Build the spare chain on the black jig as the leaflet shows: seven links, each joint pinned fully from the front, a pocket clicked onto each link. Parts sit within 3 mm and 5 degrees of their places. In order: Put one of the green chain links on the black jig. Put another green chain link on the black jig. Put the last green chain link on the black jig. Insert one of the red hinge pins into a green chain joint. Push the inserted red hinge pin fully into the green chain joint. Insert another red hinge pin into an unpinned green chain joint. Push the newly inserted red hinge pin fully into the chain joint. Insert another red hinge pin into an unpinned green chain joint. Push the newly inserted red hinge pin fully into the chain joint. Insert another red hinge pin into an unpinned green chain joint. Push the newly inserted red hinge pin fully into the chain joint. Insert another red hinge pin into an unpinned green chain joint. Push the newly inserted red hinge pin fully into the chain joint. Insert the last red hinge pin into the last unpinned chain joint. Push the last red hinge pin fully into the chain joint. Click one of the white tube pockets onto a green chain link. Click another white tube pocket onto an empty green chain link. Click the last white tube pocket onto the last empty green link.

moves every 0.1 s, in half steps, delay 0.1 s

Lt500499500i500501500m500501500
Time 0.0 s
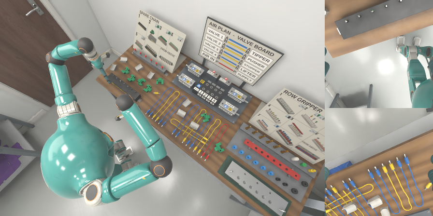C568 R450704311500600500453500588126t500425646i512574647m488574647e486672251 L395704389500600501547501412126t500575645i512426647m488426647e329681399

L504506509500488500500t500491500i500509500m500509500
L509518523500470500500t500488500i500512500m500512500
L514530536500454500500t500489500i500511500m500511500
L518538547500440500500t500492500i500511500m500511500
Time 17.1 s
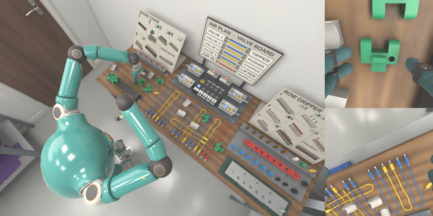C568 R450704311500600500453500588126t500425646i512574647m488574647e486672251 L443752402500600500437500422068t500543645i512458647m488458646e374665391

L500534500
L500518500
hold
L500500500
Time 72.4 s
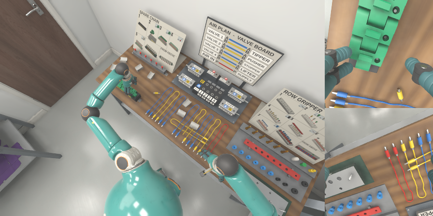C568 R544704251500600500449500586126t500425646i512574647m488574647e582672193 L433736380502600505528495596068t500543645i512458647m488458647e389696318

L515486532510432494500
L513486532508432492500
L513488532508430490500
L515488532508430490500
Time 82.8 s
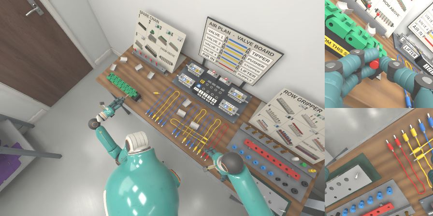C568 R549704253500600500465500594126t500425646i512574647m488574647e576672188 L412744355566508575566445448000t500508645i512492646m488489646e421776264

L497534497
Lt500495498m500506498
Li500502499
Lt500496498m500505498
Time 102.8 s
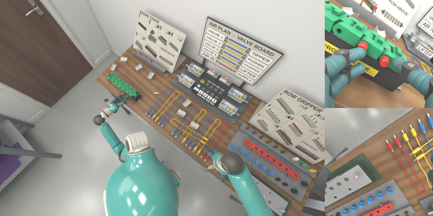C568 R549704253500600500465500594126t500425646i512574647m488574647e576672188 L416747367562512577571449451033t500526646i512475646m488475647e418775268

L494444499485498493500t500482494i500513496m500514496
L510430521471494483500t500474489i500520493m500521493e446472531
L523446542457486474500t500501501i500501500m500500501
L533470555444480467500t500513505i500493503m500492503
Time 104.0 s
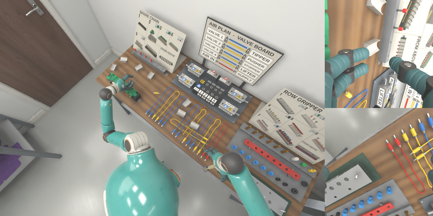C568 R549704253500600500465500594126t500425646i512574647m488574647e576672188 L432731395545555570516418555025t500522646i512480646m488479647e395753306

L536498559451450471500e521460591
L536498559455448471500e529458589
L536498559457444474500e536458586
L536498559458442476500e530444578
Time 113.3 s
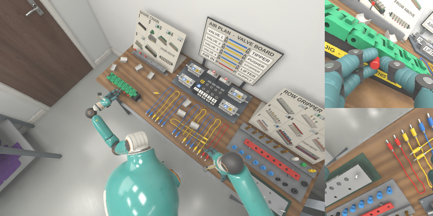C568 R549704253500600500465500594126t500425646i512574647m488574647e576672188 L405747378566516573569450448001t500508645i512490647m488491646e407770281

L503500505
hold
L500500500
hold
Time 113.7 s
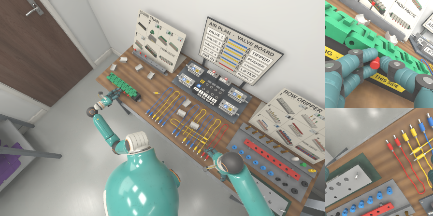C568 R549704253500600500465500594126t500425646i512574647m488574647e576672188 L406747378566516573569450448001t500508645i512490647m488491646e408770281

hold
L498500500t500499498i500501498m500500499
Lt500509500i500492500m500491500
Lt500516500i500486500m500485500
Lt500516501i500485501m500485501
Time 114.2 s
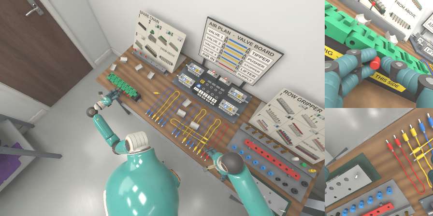C568 R549704253500600500465500594126t500425646i512574647m488574647e576672188 L405747378566516573569450448015t500516645i512484646m488484646e408770281

Li500491500m500491500
Lt500504500
L500500498m500499500
L498500498
L494500492
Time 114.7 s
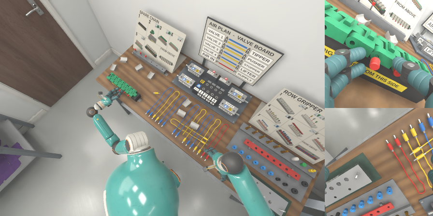C568 R549704253500600500465500594126t500425646i512574647m488574647e576672188 L405747378566516573569450448033t500526645i512475647m488475646e408770281

L489500487
L486500482
L486500482
hold
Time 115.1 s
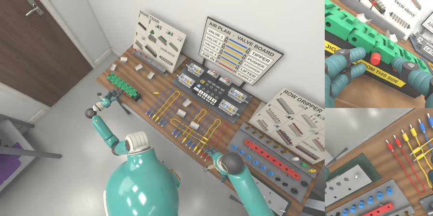C568 R549704253500600500465500594126t500425646i512574647m488574647e576672188 L403747375566515573569450448033t500526645i512475647m488475647e407769279

L497500497
L500500500
hold
L503500497
L516500483
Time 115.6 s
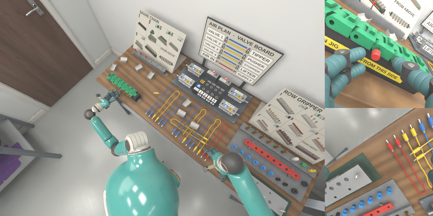C568 R549704253500600500465500594126t500425646i512574647m488574647e576672188 L402747374566516573569450448033t500526645i512475647m488475647e407769278

L531500472500502502500
L526500483
L514500501
L508502510
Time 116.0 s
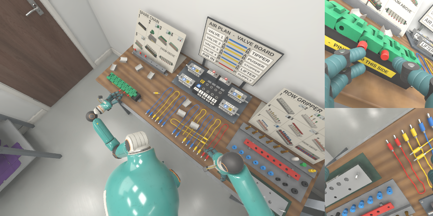C568 R549704253500600500465500594126t500425646i512574647m488574647e576672188 L407747371566516573569450448033t500526645i512475647m488475647e409771275

L508500510
L510500510
L508500510
L505500507
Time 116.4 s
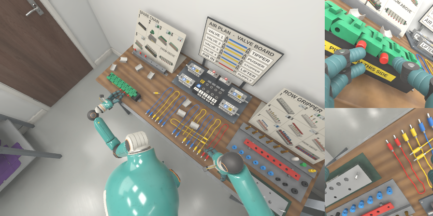C568 R549704253500600500465500594126t500425646i512574647m488574647e576672189 L409747373566516573569450448033t500526645i512476646m488475647e409771276

hold
hold
L494484490i500498502e496498501
L488466481497500497500e484490498
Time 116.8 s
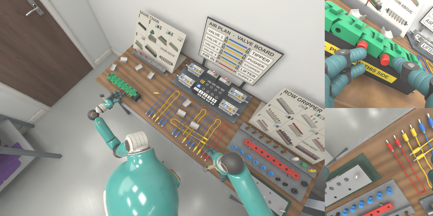C568 R549704253500600500465500594126t500425646i512574647m488574647e576672188 L408746372566516573569450448033t500526645i512475646m488475647e409771276

L501444494483496492500e469478503
L523434515469492485500i500501500e457468517
L542452530452486477500i500501499e457468525
L553476539441480472500e462468532
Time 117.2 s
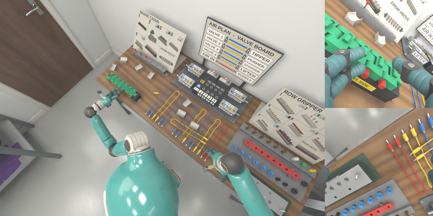C568 R549704253500600500465500594126t500425646i512574647m488574647e576672188 L412734375564526572565432466034t500526645i512475647m488475647e401765279

L556486541437476469500e465468539
L556490541439472470500e467464548
L556490541439468470500e471462555
L556490541441466470500e477458567
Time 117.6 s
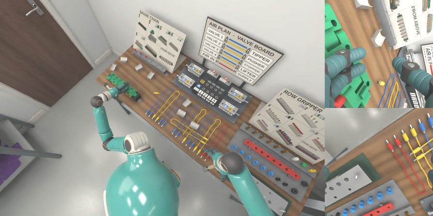C568 R549704253500600500465500594126t500425646i512574647m488574647e576672188 L425732384558545568549414515033t500526645i512476646m488475647e394757290

L556490541443462473500e481456576
L556490541442458475500e489454584
L556490541444456475500e499452588
L556490541446454476500e508450590
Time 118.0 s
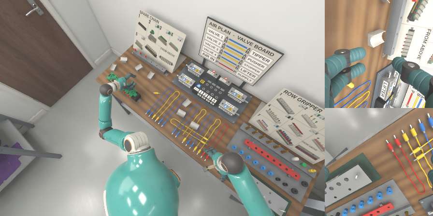C568 R549704253500600500465500594126t500425646i512574647m488574647e576672188 L437730393549563561520424562033t500526645i512476646m488475647e391747308

L556492541448450478500e518448592
L558490542451448481500e528444592
L558490542453444483500
L556490543454442484500e528424578
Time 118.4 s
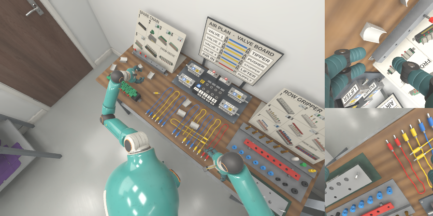C568 R549704253500600500465500594126t500425646i512574647m488574647e576672189 L450728402538578551480453586033t500526645i512476646m488475647e397735328

L556490543458440486500e531422571
L556490541459440489500e535412565
L558490542461438489500e548418562
L558492542465436492500e566426562
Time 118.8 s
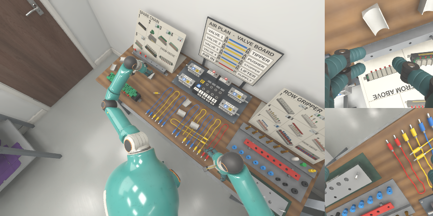C568 R549704253500600500465500594126t500425646i512574647m488574647e576672189 L462727412525589538438484577033t500526645i512476646m488475647e405716343

L558492544468434495500
L552498540472438496500
L537514527480456498500
L520528513490476500500
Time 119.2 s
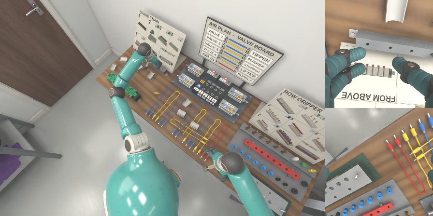C568 R549704253500600500465500594126t500425646i512574647m488574647e576672188 L473727419513595527411499546033t500526645i512476646m488475647e420704353

L507522506498490500500
hold
L500502500500500500500
L500500500
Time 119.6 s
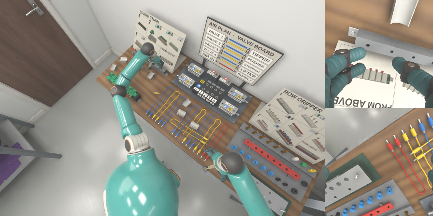C568 R549704253500600500465500594126t500425646i512574647m488574647e576672188 L474730420512596526409500541033t500526645i512476646m488475647e421704353

hold
hold
B498503500
B494510500
B489517500
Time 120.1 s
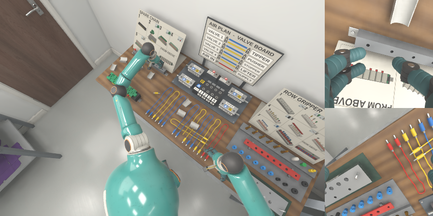C568 R548704253500600500465500594126t500425646i512574647m488574647e575672190 L474730420511596526409500541033t500526645i512476646m488475647e419704355

B485524500
B483528500
B481531500
B480532500
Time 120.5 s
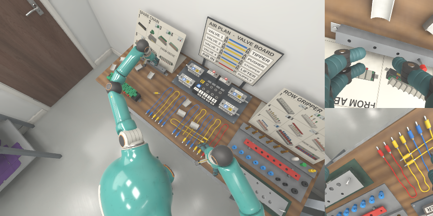C568 R538704261500600500465500594126t500425646i512574647m488574647e563672198 L463730429512596526409500541033t500526645i512476646m488475647e408704363

B480532499
B481531499
B483528500
B486522500
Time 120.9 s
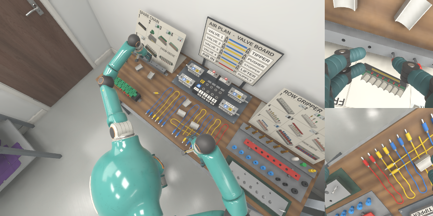C568 R524704271500600500465500594126t500425646i512574647m488574647e551672208 L450730439512596526409500542033t500526645i512476646m488475647e396704373

B490516500
B494510500
hold
hold
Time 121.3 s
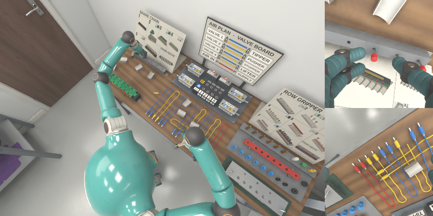C568 R518704276500600500465500594126t500425646i512574647m488574647e546672212 L444730444512596526409500542033t500526645i512476646m488475647e391704377

hold
hold
hold
hold
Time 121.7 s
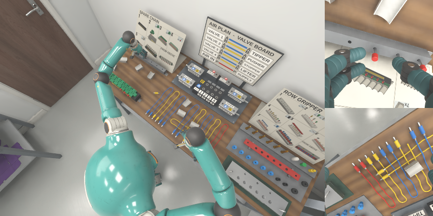C568 R519704275500600500465500594126t500425646i512574647m488574647e546672211 L444730443512596526409500542033t500526645i512476646m488475647e391704376

hold
L508504510498518502500t500498500i500501500m500502500
L515512524495538505500t500497499i500502499
L521518533492552506500t500488497i500509498m500509498
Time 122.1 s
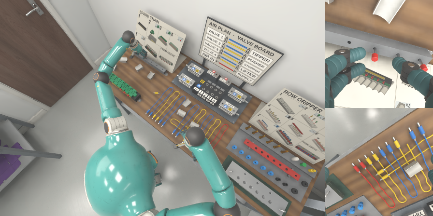C568 R519704275500600500465500594126t500425646i512574647m488574647e546672211 L445731445513596524414499550032t500525645i512476646m488476647e394701378

L525520536493558505500t500497500i500502500m500502500
L520522529495548503500t500490497i500508498m500509497
L512522521498534502500t500504502i500499501m500499501
L506512512500518500500
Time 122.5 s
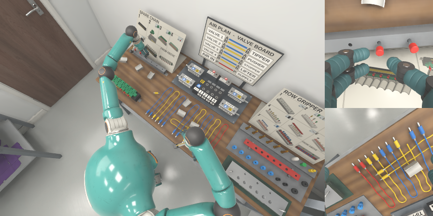C568 R519704276500600500465500594126t500425646i512574647m488574647e546672211 L450735451516598513438500578016t500516643i512482645m488483645e405694380

hold
L500500500500500500500i500498501
hold
hold
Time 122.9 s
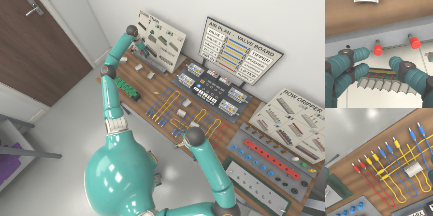C568 R519704276500600500465500594126t500425646i512574647m488574647e546672211 L450736452517598512442500581025t500522646i512480647m488480647e406694380

L498514500
L498528500
L498532500
L500528500
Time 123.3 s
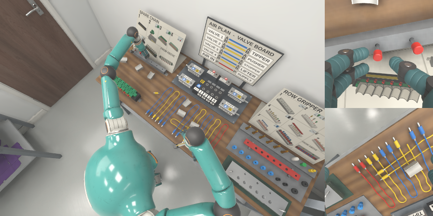C568 R519704276500600500465500594126t500425646i512574647m488574647e546672211 L450741452517598512442500581025t500522646i512479647m488480647e404697380

L500516500
hold
L500500500
hold
Lt500495500i500504500m500504500
L500498500t500494500i500505500m500505500
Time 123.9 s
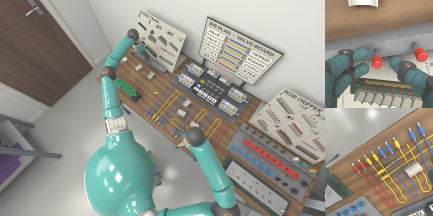C568 R519704276500600500465500594126t500425646i512574647m488574647e546672211 L450743452517598512442500581024t500521646i512480647m488480647e404697380

L498496500498498500500t500494500i500505500m500505500
Lt500494500i500505500m500505500
Lt500494500i500505500m500505500
Lt500494500i500505500m500505500
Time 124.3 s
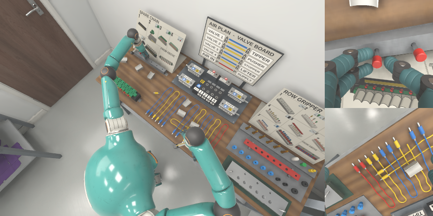C568 R519704276500600500465500594126t500425646i512574647m488574647e546672211 L450742452517598512441501581009t500513646i512486647m488487647e404697380

Lt500494500i500506500m500505500
Lt500494500i500506500m500506500
Lt500498499i500502499m500502499
Lt500495497i500503498m500504498
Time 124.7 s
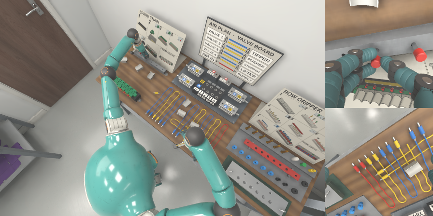C568 R519704276500600500465500594126t500425646i512574647m488574647e546672211 L450742452517598512441501581003t500510647i512490648m488489648e404697380

Lt500492496i500505497m500506497
Lt500492496
Lt500492496i500506497m500506497
L500496500i500506498
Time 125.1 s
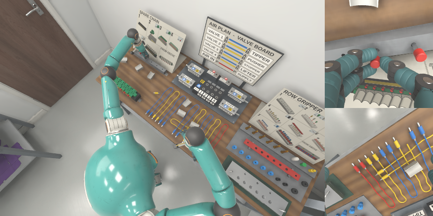C568 R519704276500600500465500594126t500425646i512574647m488574647e546672211 L450742452517598512441501581001t500508645i512490646m488490647e404697380

L500478500
L500458500
L500446500
L498442498502502498500
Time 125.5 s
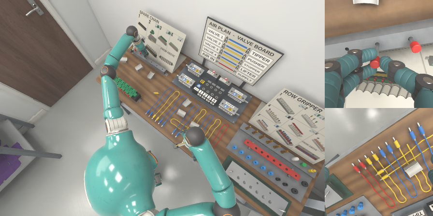C568 R519704276500600500465500594126t500425646i512574647m488574647e546672211 L450735452517598511441501581001t500508645i512490647m488490646e406693380

L492450490507510497500
L484462480511518496500
L479466475513520497500
L476468472513522497500
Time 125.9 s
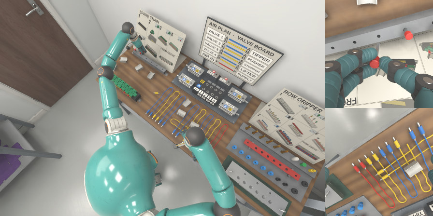C568 R519704276500600500465500594126t500425646i512574647m488574647e546672211 L447725448521596517451496587001t500508645i512490647m488491646e399697379

L466472458522534495500
L454476440532546493500
L444480430538552494500e400568445
L443486426544556498500e402564433
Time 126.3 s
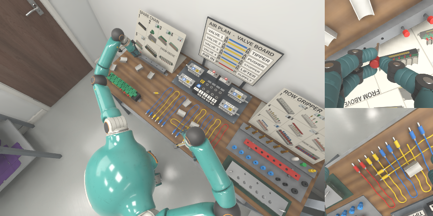C568 R519704276500600500466500594126t500425646i512574647m488574647e546672211 L438719437532590530479476595000t500508645i512490647m488491646e381710371

L443492424547556500500
L445496424547554500500
L445500424550552505500
L445504424554548508500
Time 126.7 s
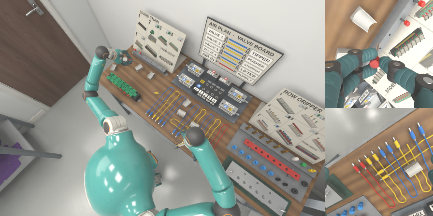C568 R519704276500600500465500594126t500425646i512574647m488574647e546672211 L425718420545576547517441579000t500508645i512490647m488491646e365727353

L445504424554546508500
L447504425555544510500
L447508427559540513500e500588398
L447512427560538516500e517588395
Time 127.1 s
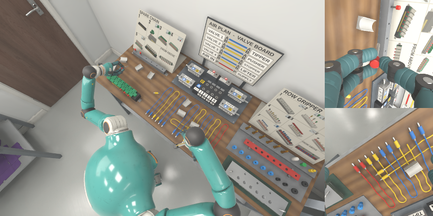C568 R519704276500600500465500594126t500425646i512574647m488574647e546672211 L413718404556557560543418538000t500508645i512490647m488491646e360746330

L447516427562534518500e530586392
L447520427564530518500e546582394
L446530428563526520500e564578398
L446538428565522521500e581572405
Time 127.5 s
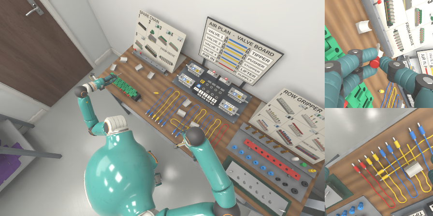C568 R519704276500600500465500594126t500425646i512574647m488574647e546672211 L400722388563535569559420486000t500508645i512490647m488491646e370764306

L449552433561518520500e591564416
L456566441555514519500e589548422
L465578453544510514500e585536441
L474588468532506511500e582532473
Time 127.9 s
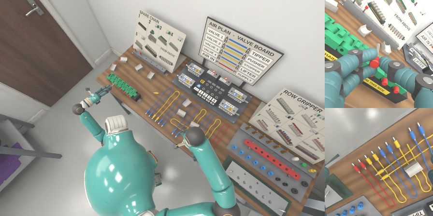C568 R519704276500600500465500594126t500425646i512574647m488574647e546672211 L390736374567515573566443451000t500508645i512490647m488491646e390776289

L486580482519504508500e571528504
L495560493507502504500e549518511
L498534500
L500514500
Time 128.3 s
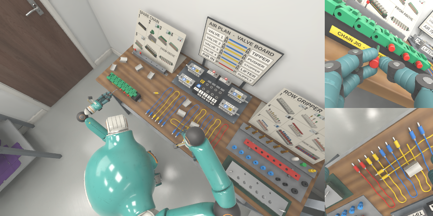C568 R519704276500600500465500594126t500425646i512574647m488574647e546672211 L389749372567510573567450445000t500507645i512490647m488491646e402780289

L500502500
hold
hold
hold
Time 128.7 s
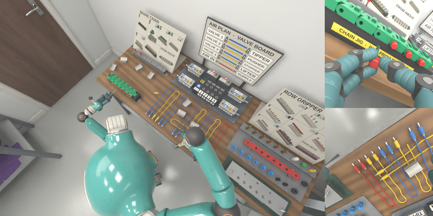C568 R519704276500600500465500594126t500425646i512574647m488574647e546672211 L389750372568511573567449446000t500507645i512490647m488491646e401780289

L503494505502494498500
L508490510507486495500
L510490512507486495500
L510490512505488495500
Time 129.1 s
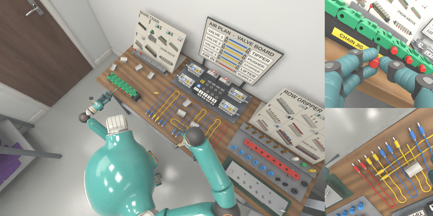C568 R519704276500600500465500594126t500425646i512574647m488574647e546672211 L390748373562507578570450449000t500507645i512490647m488491646e406781289

L504494509
hold
L500500500
hold
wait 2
